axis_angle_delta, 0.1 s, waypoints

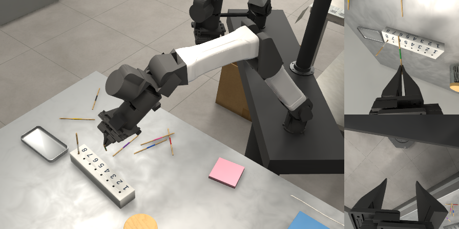R 270 27 106, 4 0 -100, -5 100 0, 75. L 603 485 136, 64 20 -75, -69 58 -43, 3. Camera 499 1192 885, -5 -73 -68, -100 4 4

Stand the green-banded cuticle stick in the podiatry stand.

left position: 4.0 -1.2 3.0; rotation: 0.84 -0.08 -0.54 26.3; gripper: 0.0
